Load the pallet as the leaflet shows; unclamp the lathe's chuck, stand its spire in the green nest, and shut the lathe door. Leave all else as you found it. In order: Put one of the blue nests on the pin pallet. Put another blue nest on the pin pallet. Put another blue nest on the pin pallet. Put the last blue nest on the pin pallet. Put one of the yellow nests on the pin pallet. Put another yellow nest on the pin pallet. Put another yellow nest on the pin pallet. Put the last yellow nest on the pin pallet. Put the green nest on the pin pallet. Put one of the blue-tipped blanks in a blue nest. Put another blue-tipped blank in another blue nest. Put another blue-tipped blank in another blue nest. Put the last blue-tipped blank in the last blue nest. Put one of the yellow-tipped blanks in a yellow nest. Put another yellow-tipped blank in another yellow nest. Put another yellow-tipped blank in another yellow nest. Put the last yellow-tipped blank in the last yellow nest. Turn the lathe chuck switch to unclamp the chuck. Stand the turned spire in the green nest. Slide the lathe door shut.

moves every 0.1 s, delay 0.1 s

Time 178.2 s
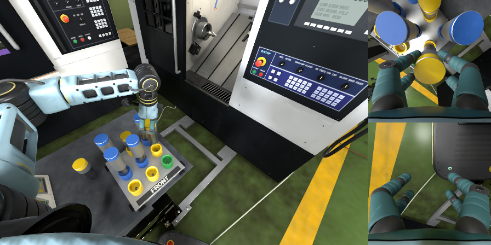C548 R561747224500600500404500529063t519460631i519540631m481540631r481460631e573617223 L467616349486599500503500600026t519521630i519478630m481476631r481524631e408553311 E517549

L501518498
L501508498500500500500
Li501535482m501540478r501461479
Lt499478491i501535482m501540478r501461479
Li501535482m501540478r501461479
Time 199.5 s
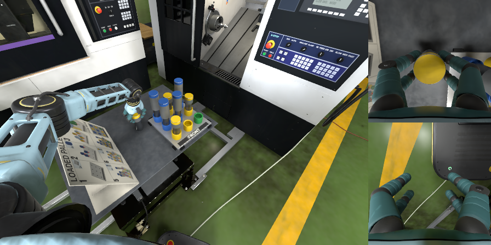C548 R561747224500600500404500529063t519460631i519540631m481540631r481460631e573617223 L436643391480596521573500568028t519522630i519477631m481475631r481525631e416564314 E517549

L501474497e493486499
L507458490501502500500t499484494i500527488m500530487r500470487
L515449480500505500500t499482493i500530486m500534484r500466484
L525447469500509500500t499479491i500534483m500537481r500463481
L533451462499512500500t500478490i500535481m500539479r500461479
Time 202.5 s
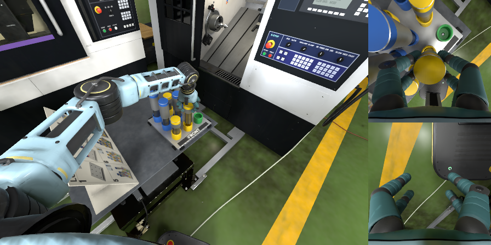C548 R560747224500600500404500529063t519460631i519540631m481540631r481460631e573617223 L507624389505597525599499484027t519521629i519478630m481475631r481525631e450559323 E517549

Li501534482m501539478r501461478
Li501534482m501539478r501461478
Li501534482m501539478r501461478
L499498498i502534482m501539478r501461478
Li502534482m501539478r501461478
Li502534482m502539478r502461478
L499498498i502534482m502539478r502461478
Li502534482m502539478r502461478
Li502534482m502539478r502461478
Li502534482m502539478r502461478
L499499499499500501500i502534482m502539478r502461478
L500501500497500503500i502534482m502539478r502461478
L500505500497500504500i502534482m502539478r502461478
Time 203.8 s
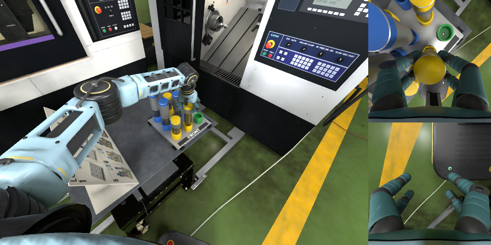C548 R560747224500600500404500529063t519460631i519540631m481540631r481460631e573617223 L506625389504597524599500484027t519521629i519478630m481475631r481525631e449559323 E517549

L501511500i502534482m502539478r502461478
L500516499i502534482m502539478r502461478
L499519498i502534482m502539478r502461478
L499519498500500500500i502534482m502539478r502461478
L499519498t498480493i502534483m502539478r502461478
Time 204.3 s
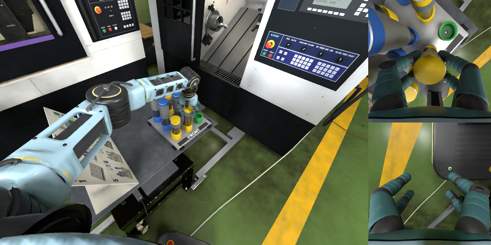C548 R560748224500600500404500529063t519460631i519540631m481540631r481460631e573617223 L506631390501598522599503484027t519521629i519478630m481475631r481525631e455561322 E517549

L499515498i502534483m502539478r502461478
Li502534482m502539478r502461478
Li502534482m502539478r502461478
Li502534483m502539479r502461479
Li502534483m502539478r502461478
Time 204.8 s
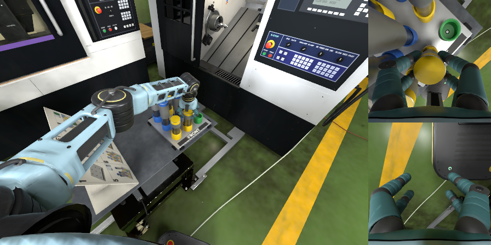C548 R560748224500600500404500529063t519460631i519540631m481540631r481460631e573617223 L507636390501598522599502484027t519521630i519478630m481475631r481525631e457564321 E517549

Li502534483m502539478r502461478
L499501498t499485495i502526489m502531486r502469486
L499500498t500495499i501509498m501511497r501489497
L499499498t500501500i500499500m500499500r500501500
Lt500503500i500497500m500497500r500503500
Lt500505500i500496500m500496500r500505500
Lt500515501i500486500m500487500r500513500
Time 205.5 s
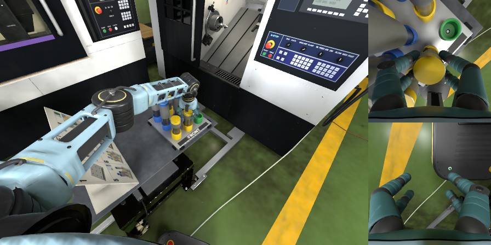C548 R560748224500600500404500529063t519460631i519540631m481540631r481460631e573617224 L507636390501598522599502484033t519524630i519475631m481472631r481528631e457564321 E517549

Lt500515501i500484500m500487500r500513500
Lt500510501i500489500m500492500r500508500
Li500496500m500498500r500502500
L499495499m500501500
L499487499
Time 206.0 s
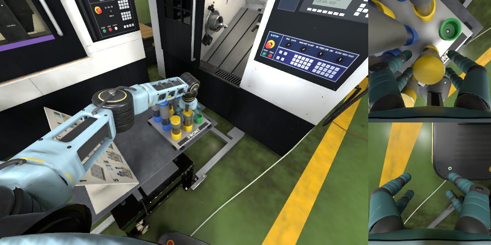C548 R560748224500600500404500529063t519460631i519540631m481540631r481460631e573617224 L507636390501598522599503484061t519538631i519462631m481461631r481539631e457564321 E517549

L499475499
L499463499
L499453498
L499446499
L500447498
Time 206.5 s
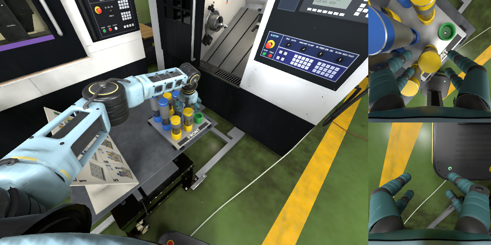C548 R560748224500600500404500529063t519460631i519540631m481540631r481460631e573617223 L506626390501598522599503484060t519539631i519462631m481462631r481539631e454559322 E517549

L500452499
L500465498
L499479499
hold
hold
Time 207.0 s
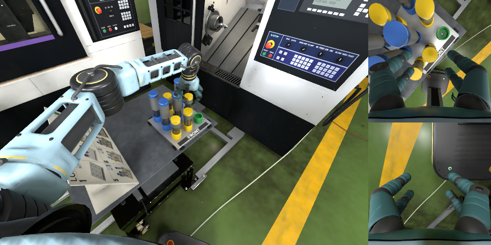C548 R560748224500600500404500529063t519460631i519540631m481540631r481460631e573617224 L506609390501598522599503484060t519539631i519462631m481462631r481539631e452552323 E517549

hold
hold
B501500500
B505499498
B510497495
B516495493
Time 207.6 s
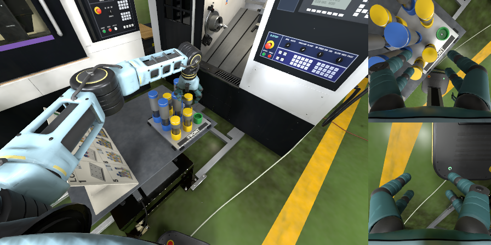C548 R561747225500600500404500529063t519460631i519540631m481540631r481460631e573617224 L507608390501598522599503484060t519539631i519462631m481462631r481539631e452551324 E517549

B522494491
B527493489
B532491486
B537490484
B541489482
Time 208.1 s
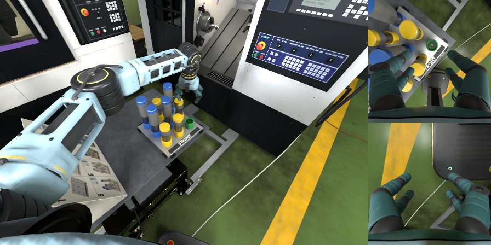C548 R561747225500600500404500529063t519460631i519540631m481540631r481460631e572617223 L507609390501598522599503484060t519539631i519462631m481462631r481539631e451552322 E517549

B545487481
B549486479
B553485477
B556484476
B558483475
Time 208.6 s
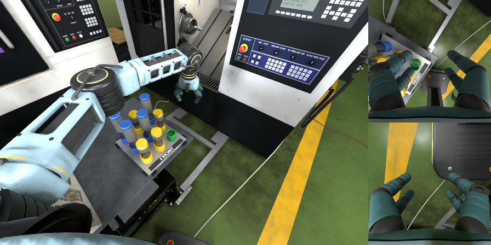C548 R561747225500600500404500529063t519460631i519540631m481540631r481460631e572617222 L507608390501598522599503484060t519539631i519462631m481462631r481539631e450551321 E517549

B560483474
B562482473
B564481473
B564481472
B564481472
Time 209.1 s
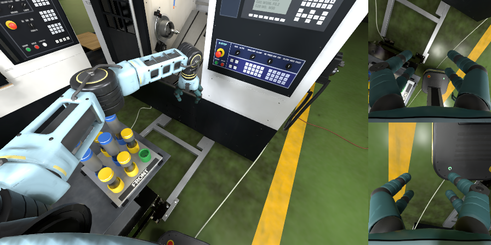C548 R561747224500600500404500529063t519460631i519540631m481540631r481460631e571617221 L507608390501598522599503484060t519539631i519462631m481462631r481539631e449551320 E517549

B564482472
B564482473
B562482474
B560482474
B558483475
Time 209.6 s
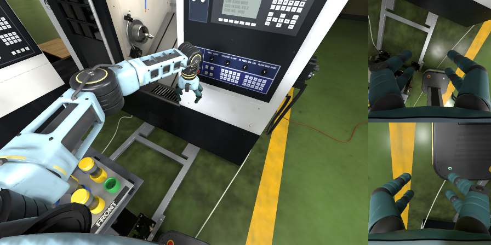C548 R561747224500600500404500529063t519460631i519540631m481540631r481460631e571617221 L506609390501598522599503484060t519539631i519462631m481462631r481539631e449551320 E517549

B556484476
B552485478
B549486479
B545488480
B541489482
